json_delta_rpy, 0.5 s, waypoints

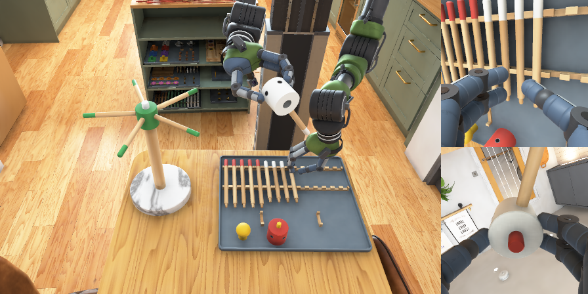R 692 -188 1396, 88 47 -5, -43 85 29, 42, tips 0 -30 144, 12 29 146, -12 29 146. L 565 -67 1043, -8 -43 -90, 11 89 -44, 13, tips 0 16 146, 12 -15 146, -12 -14 147. Base. Camera 1234 -270 1762, -72 -2 -69, -3 100 0

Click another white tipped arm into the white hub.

{"right": {"position": {"x": -0.1, "y": 0.2, "z": -0.2}, "rotation": {"roll": 40.3, "pitch": 20.1, "yaw": 5.0}, "grip": 0.22, "thumb": {"thumb_x": 0.0, "thumb_y": 30.1, "thumb_z": -11.0}, "index": {"index_x": 0.0, "index_y": -26.1, "index_z": -8.1}, "middle": {"middle_x": 0.0, "middle_y": -25.9, "middle_z": -9.0}}, "left": {"position": {"x": -23.4, "y": 2.0, "z": -33.3}, "rotation": {"roll": 12.5, "pitch": -3.2, "yaw": 8.2}, "thumb": {"thumb_x": 0.0, "thumb_y": -0.5, "thumb_z": 0.2}, "index": {"index_x": 0.0, "index_y": -0.1, "index_z": 0.6}, "middle": {"middle_x": 0.0, "middle_y": 0.0, "middle_z": -0.6}}, "base": {"forward": 0.0, "left": -0.5, "turn_left": 0.0}}
